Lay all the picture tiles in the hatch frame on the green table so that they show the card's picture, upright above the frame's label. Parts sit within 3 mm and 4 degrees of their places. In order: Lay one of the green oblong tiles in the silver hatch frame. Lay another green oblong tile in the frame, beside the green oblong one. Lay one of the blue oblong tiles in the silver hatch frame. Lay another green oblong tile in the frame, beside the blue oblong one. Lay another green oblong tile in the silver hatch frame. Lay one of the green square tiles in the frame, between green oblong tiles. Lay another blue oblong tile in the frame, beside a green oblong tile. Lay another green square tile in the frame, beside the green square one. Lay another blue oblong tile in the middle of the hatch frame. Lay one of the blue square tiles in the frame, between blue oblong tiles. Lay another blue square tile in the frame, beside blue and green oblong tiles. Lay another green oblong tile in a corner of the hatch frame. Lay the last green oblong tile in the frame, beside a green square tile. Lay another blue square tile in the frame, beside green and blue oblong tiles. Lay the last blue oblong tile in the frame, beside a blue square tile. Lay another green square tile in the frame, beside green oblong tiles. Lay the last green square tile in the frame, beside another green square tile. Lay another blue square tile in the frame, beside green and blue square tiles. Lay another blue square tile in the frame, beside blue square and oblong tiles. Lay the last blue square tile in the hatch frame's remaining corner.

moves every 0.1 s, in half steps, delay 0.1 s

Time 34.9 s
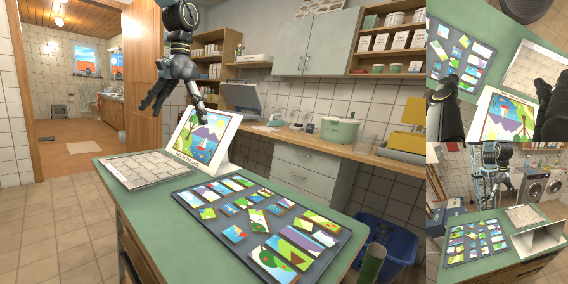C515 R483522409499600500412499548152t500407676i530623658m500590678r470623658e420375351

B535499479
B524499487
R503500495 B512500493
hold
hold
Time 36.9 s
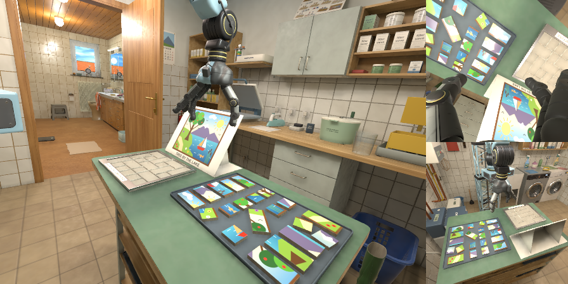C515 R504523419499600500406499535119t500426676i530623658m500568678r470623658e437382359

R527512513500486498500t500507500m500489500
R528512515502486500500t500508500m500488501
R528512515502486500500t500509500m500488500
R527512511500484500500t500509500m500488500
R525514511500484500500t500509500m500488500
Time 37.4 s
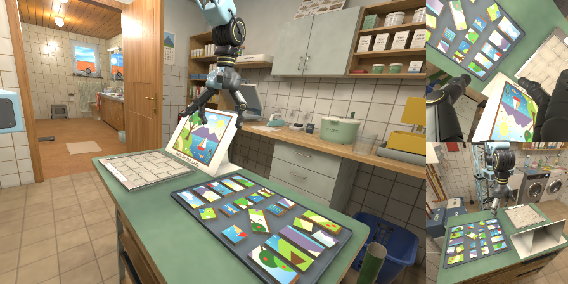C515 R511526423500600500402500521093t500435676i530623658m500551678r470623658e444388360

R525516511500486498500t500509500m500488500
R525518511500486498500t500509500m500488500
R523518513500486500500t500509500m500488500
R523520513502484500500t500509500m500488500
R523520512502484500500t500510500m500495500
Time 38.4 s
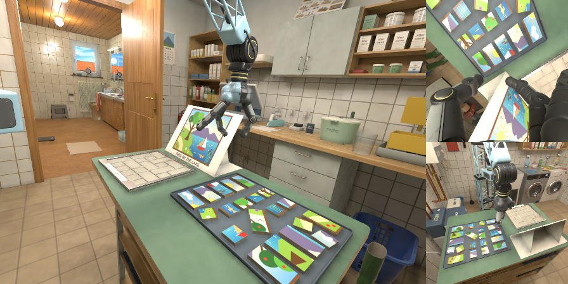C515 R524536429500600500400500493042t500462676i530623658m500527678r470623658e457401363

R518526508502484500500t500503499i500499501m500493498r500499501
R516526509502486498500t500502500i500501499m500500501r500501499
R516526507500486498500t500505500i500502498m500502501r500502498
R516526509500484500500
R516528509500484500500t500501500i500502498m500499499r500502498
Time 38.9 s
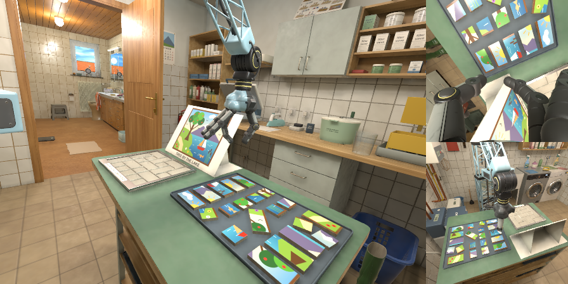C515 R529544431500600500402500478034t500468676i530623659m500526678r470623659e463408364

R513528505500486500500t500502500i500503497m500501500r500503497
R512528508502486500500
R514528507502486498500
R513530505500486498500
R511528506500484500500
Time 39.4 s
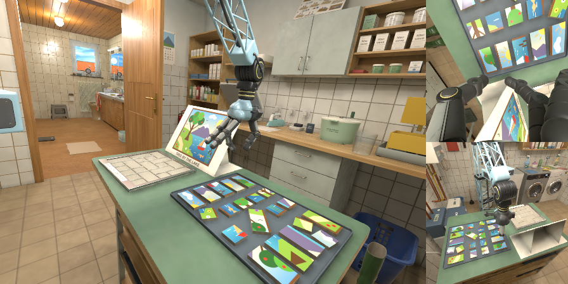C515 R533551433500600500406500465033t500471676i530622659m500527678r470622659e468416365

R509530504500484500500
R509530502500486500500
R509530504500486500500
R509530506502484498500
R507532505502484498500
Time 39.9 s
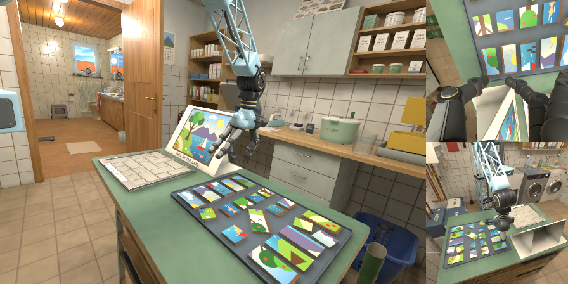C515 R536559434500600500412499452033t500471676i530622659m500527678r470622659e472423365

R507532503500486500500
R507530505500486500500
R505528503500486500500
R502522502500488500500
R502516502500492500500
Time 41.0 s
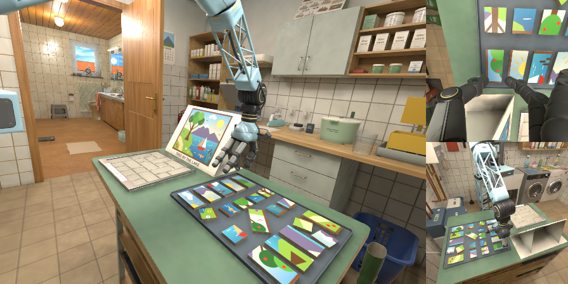C515 R538570435500600500421499438033t500471676i530622659m500527678r470622659e476431366

R506542501
R508548500500500500500
R508542500
R502534502
R500530500
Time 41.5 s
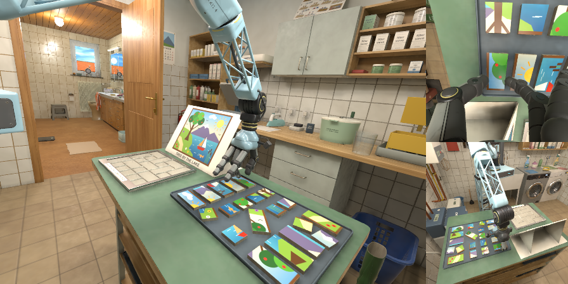C515 R539580436500600500422500438033t500471676i530622659m500527678r470622659e479439368

R502520500
R500512498
R500510498
hold
hold
R500506498
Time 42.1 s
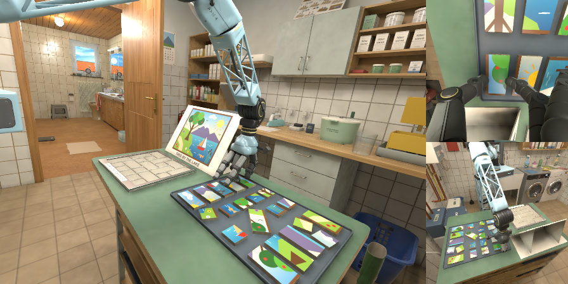C515 R539583436500600500422500438033t500471676i530622659m500527677r470622659e479440369

R500502498
Rm500500501
Rt500500501
Rm500500501
hold
Rt500502500i500502498m500499501r500502498
Rt500505500m500495500
Rt500509500m500492500
Rt500506500i500503497m500489500r500503497
Rt500507499m500493499
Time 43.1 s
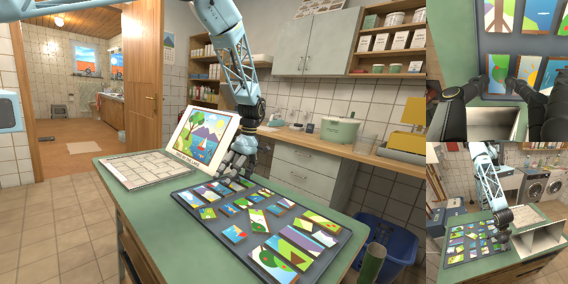C515 R539582436500600500422500438028t500475676i530621660m500526679r470621660e479440369

R500506500t500506500m500492499
Rt500502499m500495498
Rt500505498i500503497m500491497r500503497
Rt500507497i500499500m500487496r500499500
Rt500509497i500495504m500484495r500495504
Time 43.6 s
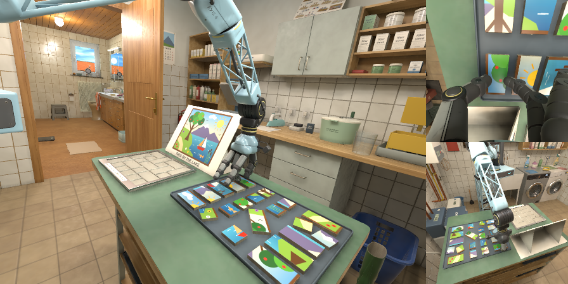C515 R539582436500600500422500438023t500477676i530619662m500524679r470619662e479440369

Ri500493505r500493505
Ri500494504r500494504
Ri500496502r500496502
hold
hold
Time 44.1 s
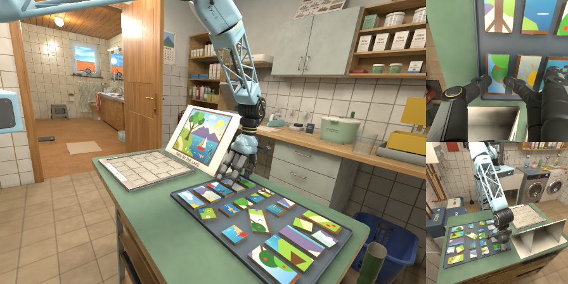C515 R539582436500600500422500438023t500477676i530604673m500524679r470604673e479440369

R500500500i500504497r500504497
R500494500
R500482498
R497472497
R486476484
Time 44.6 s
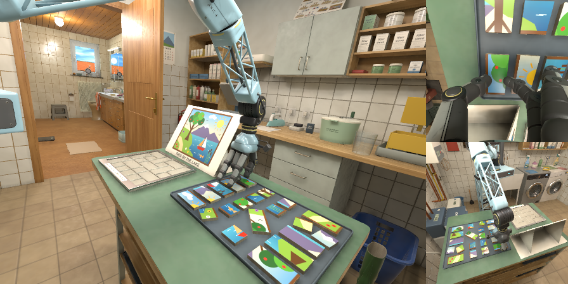C515 R539579435500600500422500438023t500477676i530602674m500523679r470602674e478437368

R471484471
R448484458
R429480454500498500500
R413480457
R403482467500498502500
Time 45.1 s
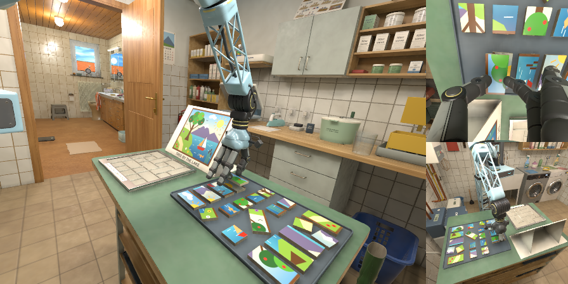C515 R524574425501600500422501437023t500477676i530602674m500523679r470602674e473422361

R400484480500498502500
R396484491498496502500
R395486506
R397490516
R399492524500498502500
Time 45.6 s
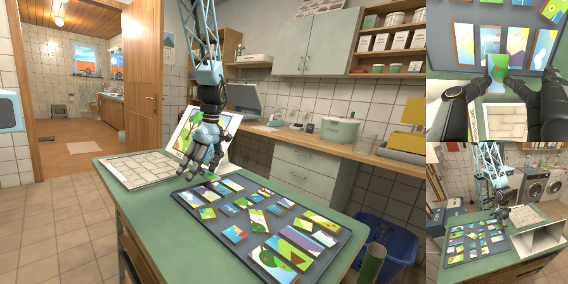C515 R496571424501600500424501436023t500477676i530602674m500523679r470602674e462407365

R400492531
R402494539498498502500
R406494547498498500500
R409498552
R412498557500498502500
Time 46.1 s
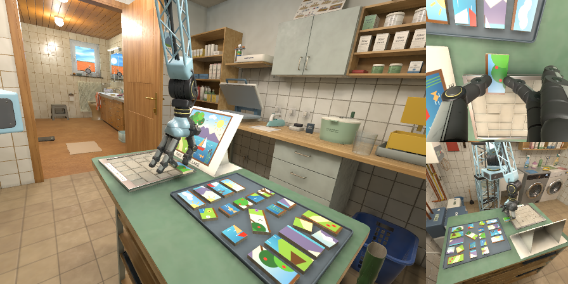C515 R470569435501600500425501434023t500477676i530602674m500523679r470602674e451400379

R417498563500496502500
R420500568
R424502573
R431502578500498500500
R440504582500496500500
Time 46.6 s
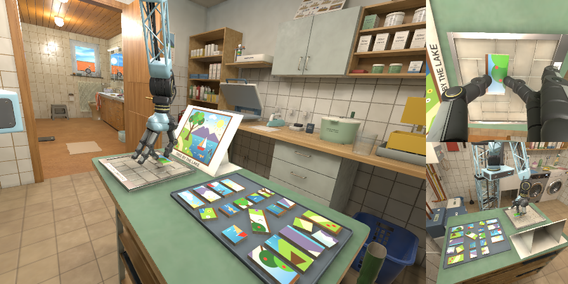C515 R449570454500600500426501433023t500477676i530602674m500523679r470602674e442400396

R443506588
R450506594
R459506597500498500500
R472508598
R482510598502498500500
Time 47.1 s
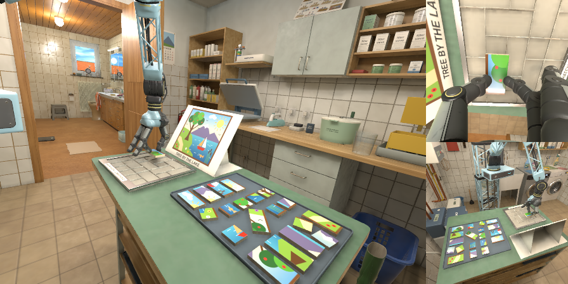C515 R437572479500600500427500431023t500477676i530602674m500523679r470602674e437408412

R492510586502498500500
R498508568
R504504546
R504502528502498500500
hold
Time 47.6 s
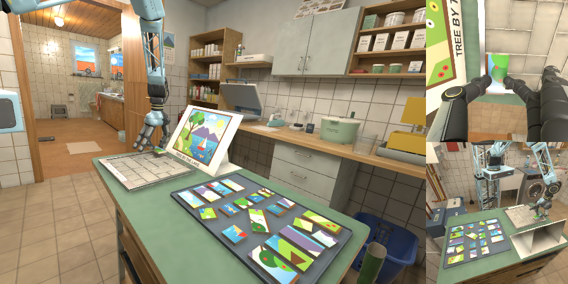C515 R436574496500600500428500430023t500477676i530602674m500523679r470602674e437416420

R500500502
hold
hold
R500510498500502500500
R498522498
R498528500
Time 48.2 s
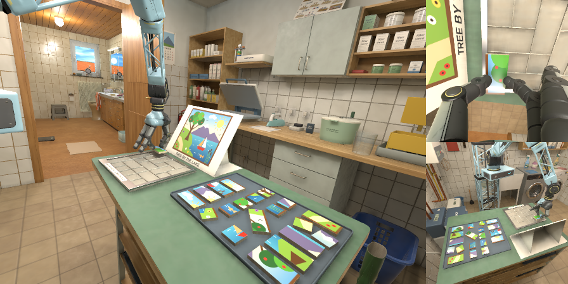C515 R436575496500600500428500431023t500477676i530602674m500523679r470602674e437418421

R500524500
R500516498
R500510500i500506497m500485495r500506497
Rt500505497m500489496
Rt500499499i500511492m500497498r500511492
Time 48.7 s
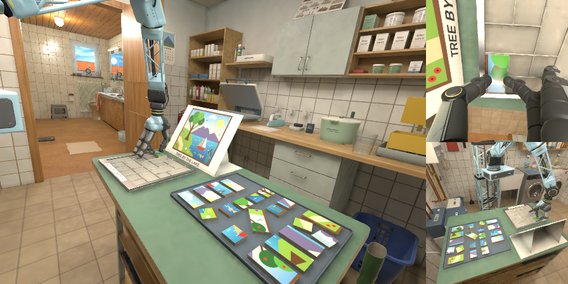C515 R436580496500600500428500431023t500477676i530604673m500523679r470604673e438421423

Rt500495499i500515489m500503499r500515489
Rt500494500m500504500
Ri500512490m500505500r500512490
Rt500497500i500507494m500503500r500507494
Rm500501500
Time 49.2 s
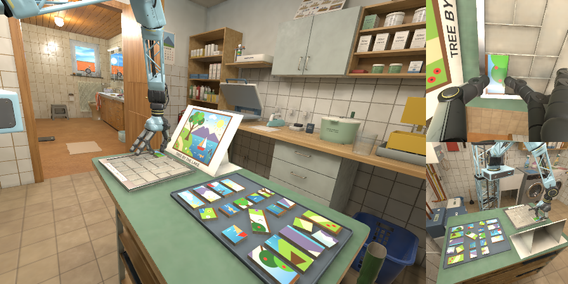C515 R436581496500600500428500431032t500471676i530621660m500527678r470621660e438421423

hold
hold
R500492500
R501482496500502500500
R513474477500514500500
R529472453500530500500
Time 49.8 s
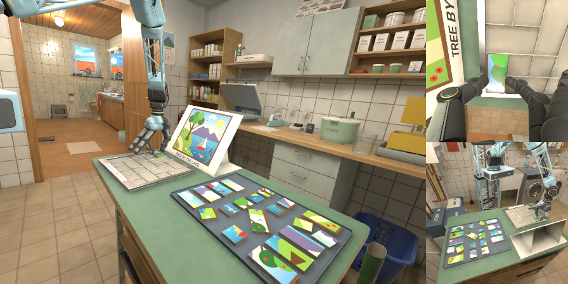C515 R436578495500600500427501432033t500471676i530625657m500527678r470625657e437417421

R549472424500546500500
R563474403500556502500
R571480391500562502500
R571484389498562500500
R571488391498562500500
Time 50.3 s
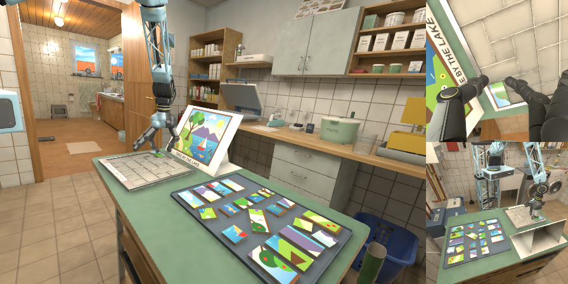C515 R452572471500600501403500474033t500471676i530625657m500527678r470625657e439405406

R571490389498562500500
R572492389498562500500e510474451
R571494391498562500500e510478453
R569496391498562500500e516484450
R571496389500562500500e517486447
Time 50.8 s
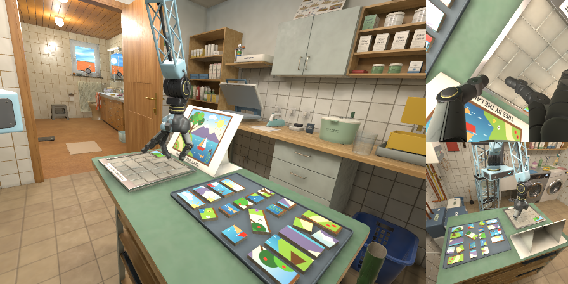C515 R471569442500600500405500533033t500471676i530625657m500527678r470625657e443398392

R572496389500562500500
R571498389498562500500
R571500391498562500500
R571502391500562500500
R571502389500562498500
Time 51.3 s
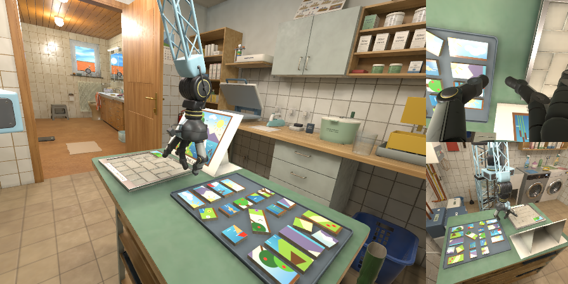C515 R489569415500600500435500576033t500471676i530625657m500527678r470625657e448397380

R571502391498562498500
R571504391498562500500
R571506391500562500500
R571506389500562500500
R571506389500562500500
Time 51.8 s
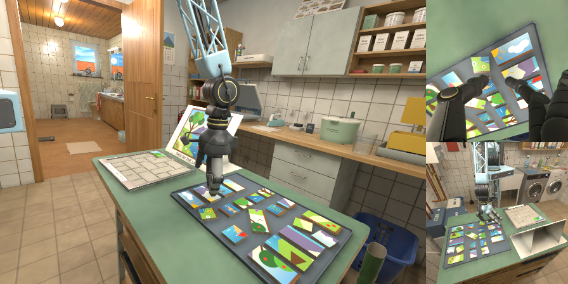C515 R510570382500600500495500600033t500471676i530625657m500527678r470625657e457400363

R569508391500562498500
R571510391498562498500
R571512391498562500500
R569516393500560500500e535540470
R563518403500556498500e532540477
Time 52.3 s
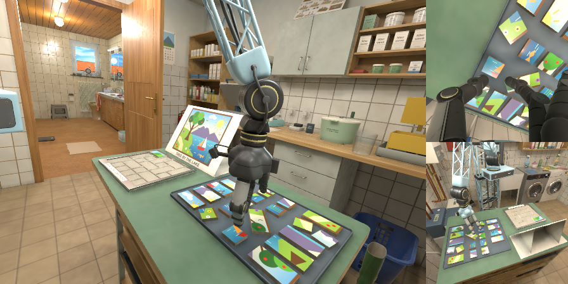C515 R527572355499600500547500588033t500471676i530625657m500527678r470625657e463407354

R552518417498548498500
R537516443498534498500
R521512465500520498500
R509506486
hold
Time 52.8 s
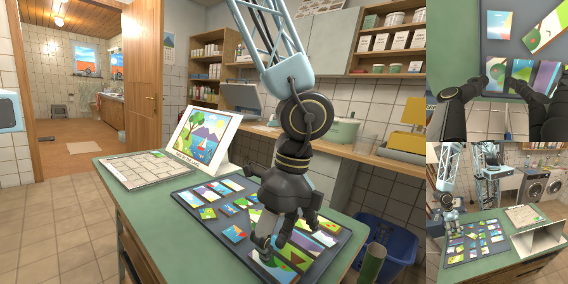C515 R540577336500600500577500563033t500471676i530625657m500527678r470625657e470416348

hold
hold
R500498500500500500500
R500504500
R500516498
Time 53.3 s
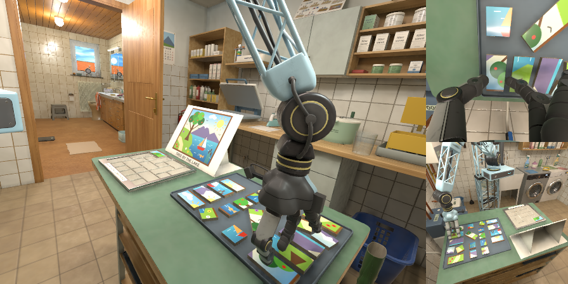C515 R540577335500600500577500564033t500471676i530625657m500527678r470625657e471416348

R498524498
R498522498
R500514500
R500508500
R500504500
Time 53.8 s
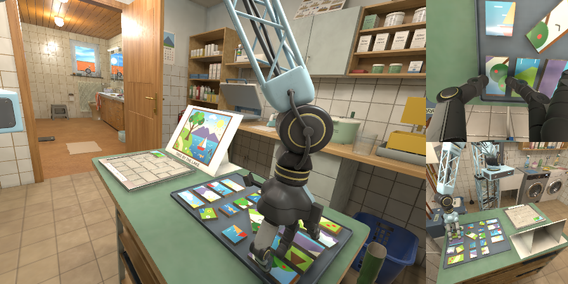C515 R540582335500600500577500564033t500471676i530625657m500527678r470625657e472419348

hold
Rt500501500m500498500
Rt500505500m500495500
Rt500508500m500491500
Rt500511500m500489500
Rt500503499m500494498
Rt500505498i500496503m500491497r500496503
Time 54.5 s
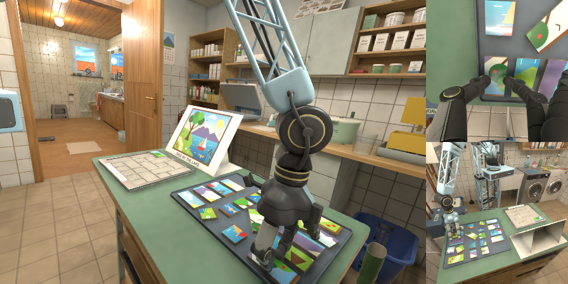C515 R540582335500600500577500564023t500476677i530625657m500522679r470625657e472419348

Rt500507497i500492507m500487495r500492507
hold
Ri500492506r500492506
Ri500492506r500492506
Ri500492506r500492506
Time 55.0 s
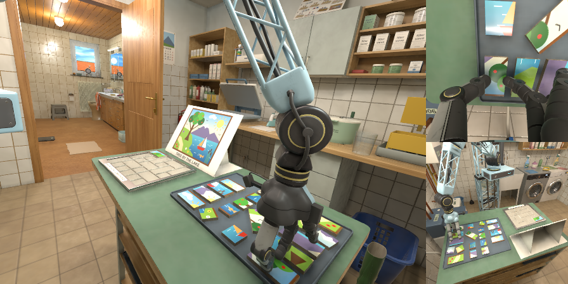C515 R540582335500600500577500564023t500475676i530615665m500522678r470615665e472419348

Ri500492505r500492505
R500496500
R500490500
R500480500i500495503r500495503
R497472503i500494503r500494503
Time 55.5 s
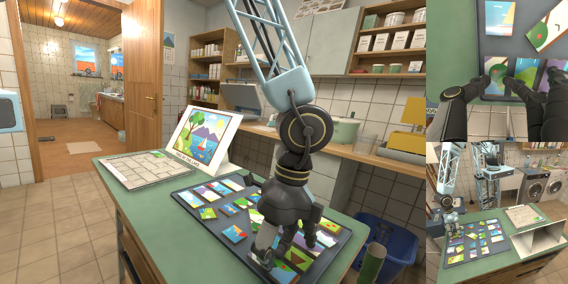C515 R540581335500600500577500564023t500475676i530605671m500522678r470605671e472418348

R489472517500494500500
R478478533500488500500
R465482555500482500500i500496502r500496502
R454482571500476500500
R446484581498472500500
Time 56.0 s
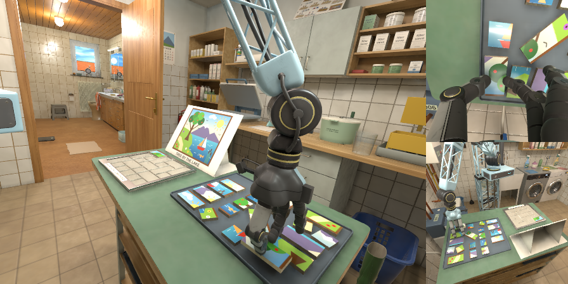C515 R534575344500600500570500571023t500475676i530598675m500522678r470598675e466410352

R443488586498472502500
R441492588500472502500
R443492586500472500500
R443492586500472500500
R441494590500472502500
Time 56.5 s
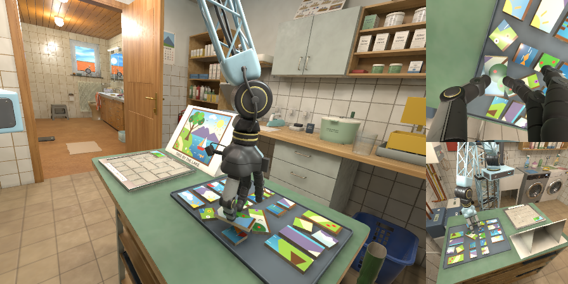C515 R519572367501600499549500587023t500475676i530597676m500522678r470597676e458403364

R441496588500472502500
R443494586500472500500
R443496586500472502500
R443498588500472502500
R443498588500470500500e470490551
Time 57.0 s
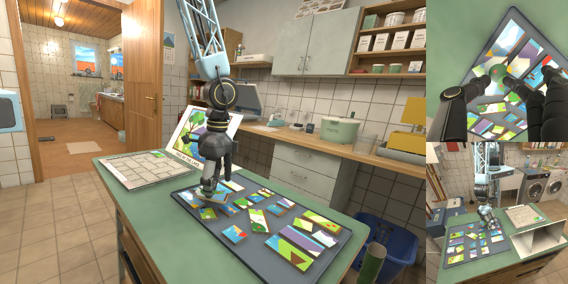C515 R503571391500600499524501597023t500475676i530597676m500522678r470597676e451399376

R441498588502470500500e466492554
R441498588500472502500e470494551
R443500586500472502500
R443500586500472500500
R441500586500472500500
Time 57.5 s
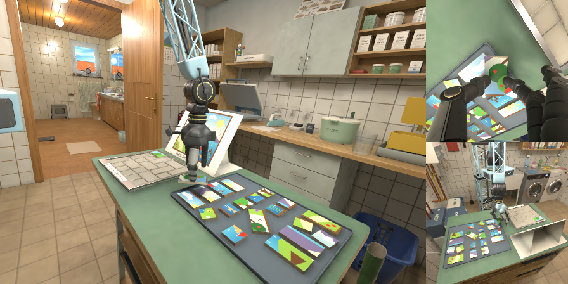C515 R487571414500600500497500600023t500475676i530597676m500522678r470597676e443397390

R441500588500472500500
R443502588502472500500
R443504588502472500500
R443504586500472500500
R443504586500472500500
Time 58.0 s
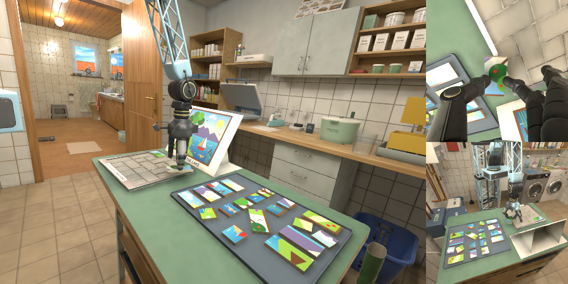C515 R471572438500600500470500596023t500475676i530597676m500522678r470597676e434398404

R443504588500470500500
R443504588502470500500
R443506586502472500500
R443508586500472500500
R443510586500472500500
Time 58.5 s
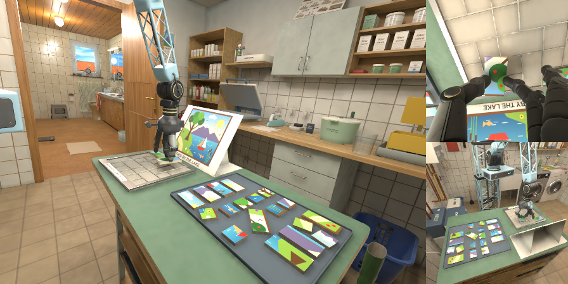C515 R456573462500600500446500584023t500475676i530597676m500522678r470597676e426402417

R452510574502476500500
R463510555502482502500
R477506536500488502500
R487504523500492500500
hold
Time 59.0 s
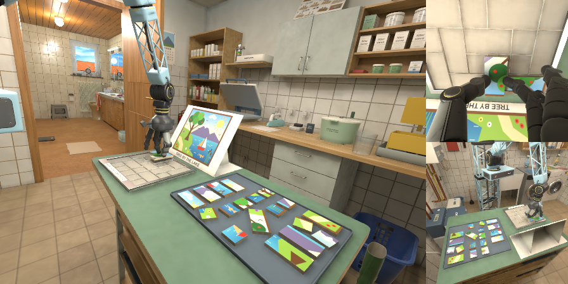C515 R446576477500600500432500573023t500475676i530597676m500522678r470597676e423406423

R498500500
hold
hold
R498506500
R498512498
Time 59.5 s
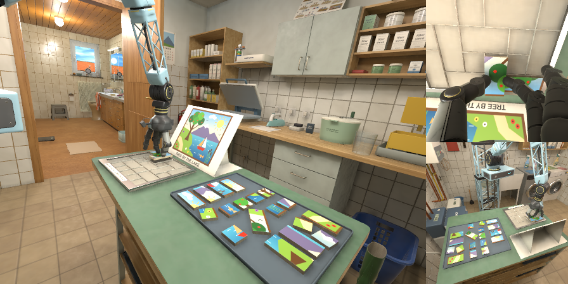C515 R445576478500600500431500572023t500475676i530597676m500522678r470597676e422407424

R500516498
R500512500
R500508500
R500506500i500499500m500488495r500499500
Rt500505498i500506496m500492497r500506496
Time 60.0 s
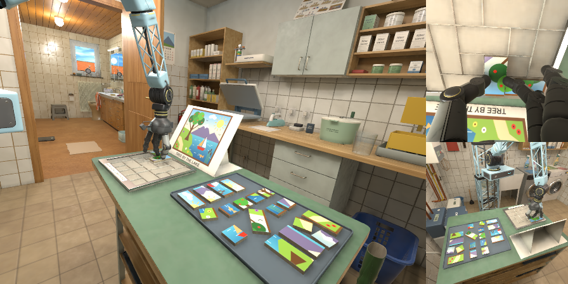C515 R445580478500600500431500572023t500475676i530597676m500522678r470597676e423409426

Rt500500499i500517490m500499498r500517490
Rt500496500m500504500
Rt500496500i500521486m500506500r500521486
Rt500496500i500515489r500515489
Ri500511491m500503500r500511491
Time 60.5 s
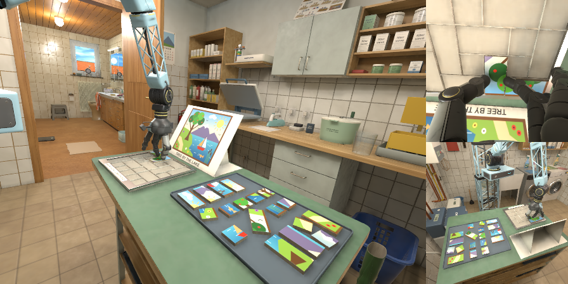C515 R445580478500600500431500572030t500472676i530617663m500526678r470617663e423409426

hold
hold
Ri500503497r500503497
Ri500505496r500505496
hold
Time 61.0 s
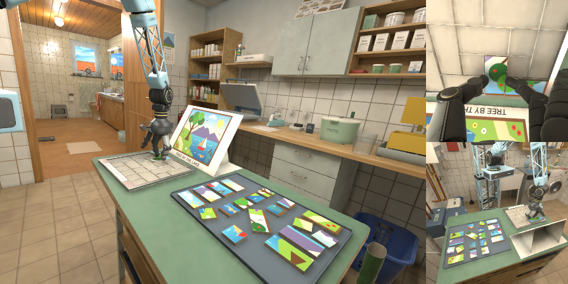C515 R445580478500600500431500572033t500471676i530622659m500527678r470622659e423409426

Ri500503497r500503497
hold
R500492500e492494500
R501482496500498500500
R508470482500488500500
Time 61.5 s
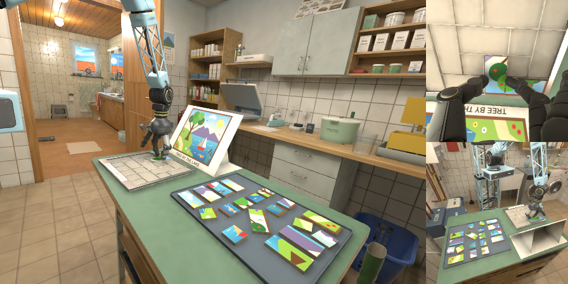C515 R445578478500600500431500572033t500471676i530625657m500527678r470625657e422408425

R522464461500476500500
R538466431500462500500
R550470408500452500500
R556478396500448502500
R560484395500448502500
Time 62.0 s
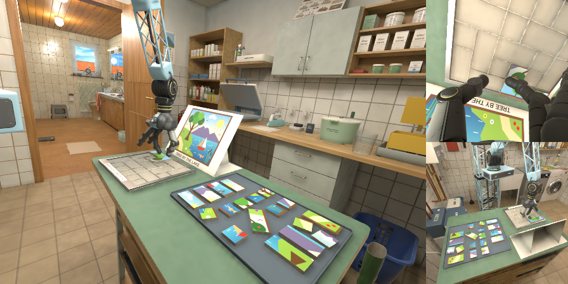C515 R455570458500600501409500542033t500471676i530625656m500527678r470625656e432399407

R560492395498450500500
R558494396498450500500
R554498397500450500500
R556502398500452500500
R554506399500452500500
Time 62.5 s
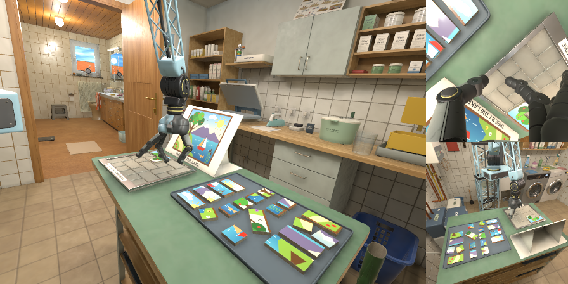C515 R471569430500600500400500495033t500471676i530625656m500527678r470625656e446396383

R555508401500452500500
R554512399500450500500
R556518398498450500500
R551522405498454500500e536522421
R544524419500460500500e531522432
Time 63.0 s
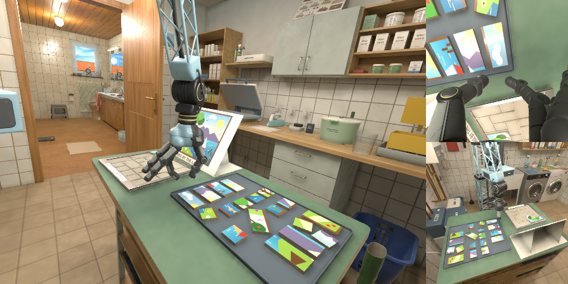C515 R486573403500600500413500451033t500471676i530625656m500527678r470625656e457400358

R531524442500470500500
R519518465500480500500
R509510484
R501502496500498498500
R500500500
